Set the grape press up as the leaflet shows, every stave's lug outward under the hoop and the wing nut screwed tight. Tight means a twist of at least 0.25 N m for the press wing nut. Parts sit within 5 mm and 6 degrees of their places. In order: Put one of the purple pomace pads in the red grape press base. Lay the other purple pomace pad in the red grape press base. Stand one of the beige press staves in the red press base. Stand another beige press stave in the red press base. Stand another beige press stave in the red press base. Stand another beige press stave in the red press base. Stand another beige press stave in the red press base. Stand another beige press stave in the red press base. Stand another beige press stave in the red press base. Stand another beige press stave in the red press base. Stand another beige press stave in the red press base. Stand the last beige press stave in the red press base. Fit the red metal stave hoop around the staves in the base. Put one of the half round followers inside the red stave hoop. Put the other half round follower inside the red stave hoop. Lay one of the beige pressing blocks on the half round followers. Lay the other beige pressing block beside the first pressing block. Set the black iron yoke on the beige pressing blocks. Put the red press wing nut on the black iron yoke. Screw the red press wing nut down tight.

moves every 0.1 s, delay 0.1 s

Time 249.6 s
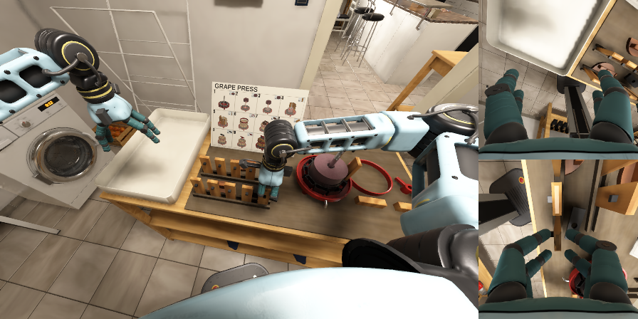C552 R517618315500600500518500598020t519482631i519518631m481517630r481482630e592551307 L416581336500600500597500525112t519566631i519434631m481434631r481566631e385537267

Rt500504501i500496501r500503501
Rt500503501m500497501r500502501
Rt500505500i500496500m500496500r500503500
Rt500506500i500495500m500495500r500504500
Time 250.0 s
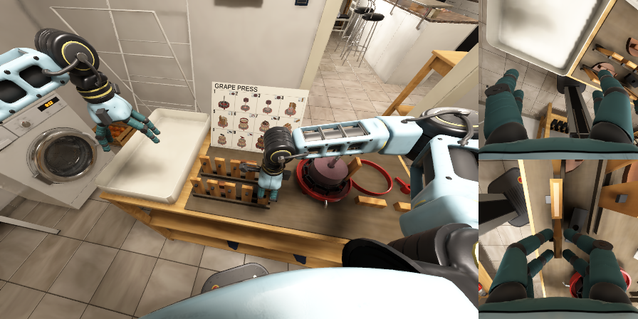C552 R517620315500600500518500598012t519486631i519515631m481514631r481485631e592551307 L416581336500600500597500525112t519566631i519434631m481434631r481566631e385537267

Rt500506500i500494500m500495500r500504500
Rt500503498i500496498m500496498r500503499
Rt500507496i500488495m500489495r500510496
Rt500512494i500482491m500482491r500517492
R500498499t500513494i500480490m500481490r500518491
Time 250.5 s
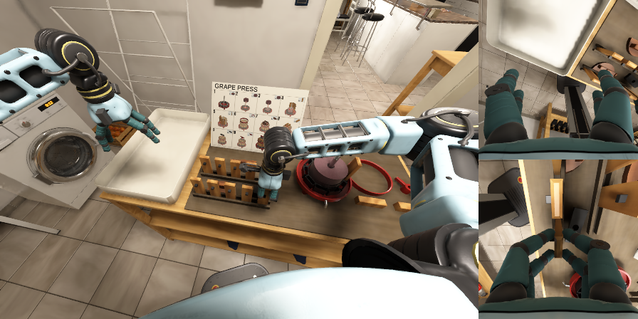C552 R517620315500600500518500598007t519489631i519512631m481511631r481488631e592551307 L416581336500600500597500525112t519566631i519434631m481434631r481566631e385537267

R501488499500501500500i500481491
R503475502500505500500m500482491
R510464512500518500500
R518459523500533500500
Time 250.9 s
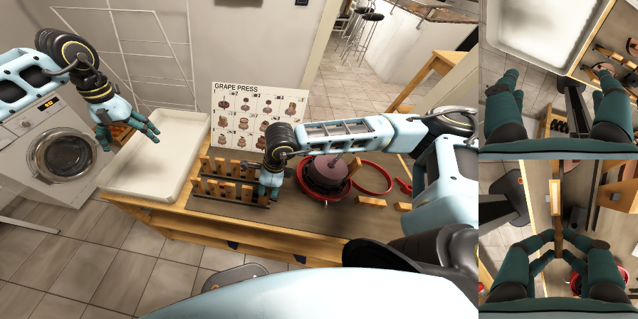C552 R518614316500600500524500597006t519489631i519512631m481511631r481488630e593549306 L416581336500600500597500525112t519566631i519434631m481434631r481566631e385537267

R527461534500549500500
R534467539500559500500e518488483
R539473541500565500500
R541476539500567500500
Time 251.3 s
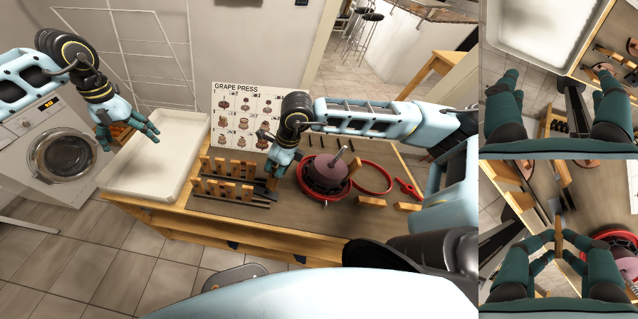C552 R528602328500600500575501566006t519489631i519512631m481511631r481488630e599546300 L416581336500600500597500525112t519566631i519434631m481434631r481566631e385537267

R542477536500568499500
R544477533500568499500
R545477531501568499500
R546477528501567499500
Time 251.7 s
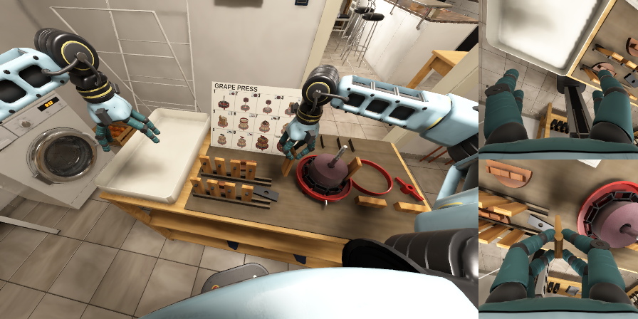C552 R542595340499600500600501494006t519489631i519512631m481511631r481488630e604545295 L416581336500600500597500525112t519566631i519434631m481434631r481566631e385537267

R548477524500568499500e509496488
R549477522500568499500e509495487
R550480518500568499500
R551483515500568499500
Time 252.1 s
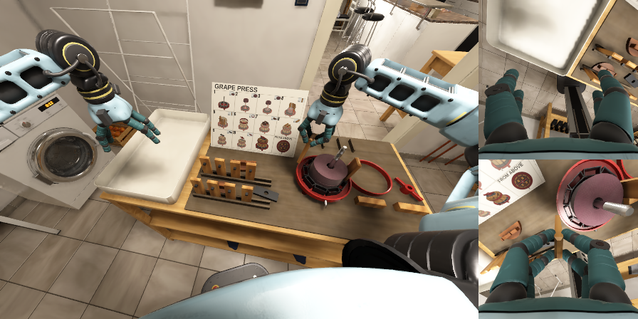C552 R560587349499600500560500420006t519489631i519512631m481511631r481488630e607544290 L416581336500600500597500525112t519566631i519434631m481434631r481566631e385537267

R552488512500568499500
R553492510500568499500
R555495507500568499500
R556498503500568499500
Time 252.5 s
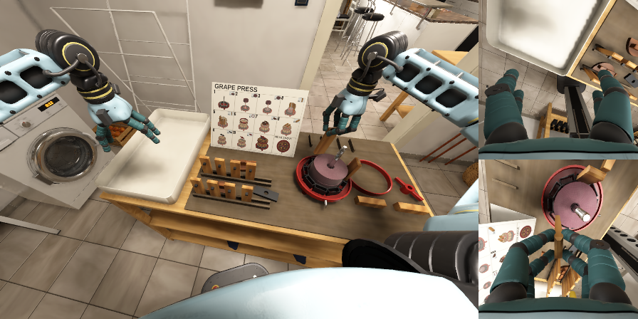C552 R575585352499600500496500400006t519489631i519512631m481511631r481488630e610545285 L416581336500600500597500525112t519566631i519434631m481434631r481566631e385537267

R557501500500567499500
R557506497500566499500
R552514495499559499500
R545521494500551499500
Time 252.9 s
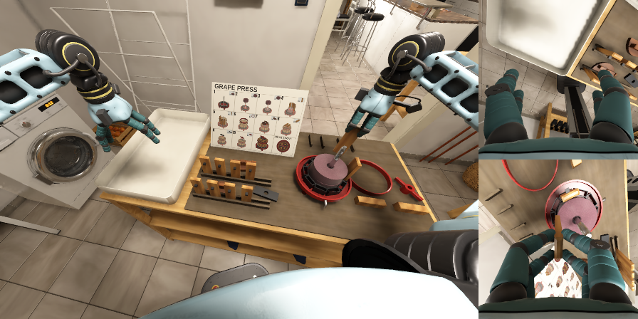C552 R596587352499600500424499435006t519489631i519512631m481511631r481488630e613547279 L416581336500600500597500525112t519566631i519434631m481434631r481566631e384537267

R531522495500536499500
R519519496500522499500
R509512497500511499500
R503506498
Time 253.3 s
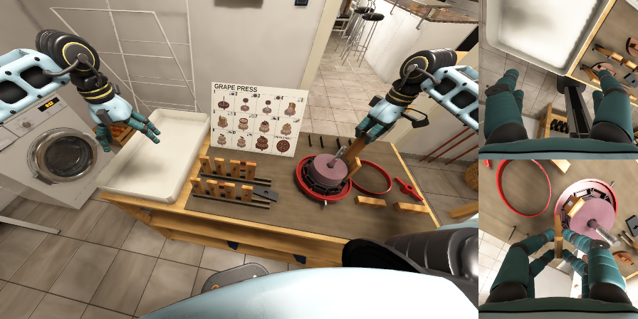C552 R603594351500600500410500457006t519489631i519512631m481511631r481488630e615548276 L416581336500600500597500525112t519566631i519434631m481434631r481566631e384537267

hold
hold
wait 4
R498498498
hold
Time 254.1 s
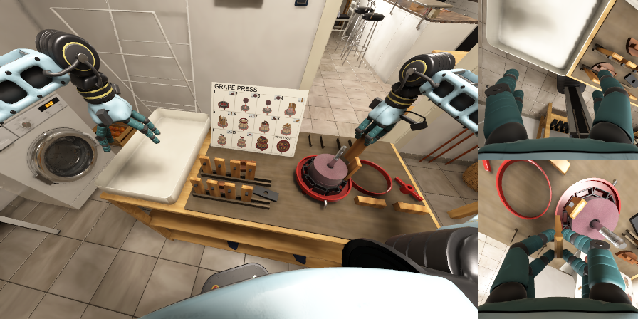C552 R603594351500600500409500458006t519489631i519512631m481511631r481488630e615548276 L416581336500600500597500525112t519566631i519434631m481434631r481566631e385537267

hold
hold
R492505496500499501500
R485511494499498502500
R483518493499497502500
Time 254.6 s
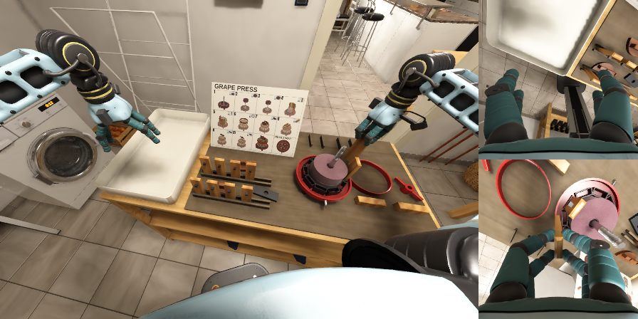C552 R601595351499600500410499457006t519489631i519512631m481511631r481488630e615548275 L416581336500600500597500525112t519566631i519434631m481434631r481566631e384537267

R486522494
R492523495
R496522497
R498521498
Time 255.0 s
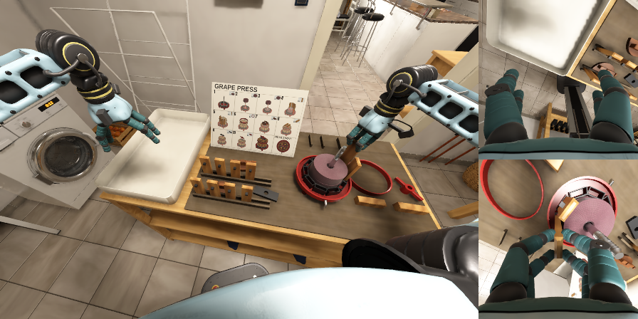C552 R598602349498600499411498455006t519489631i519512631m481511631r481488630e615549275 L416581336500600500597500525112t519566631i519434631m481434631r481566631e385537267

R499520498
R499518498
R499516498
hold
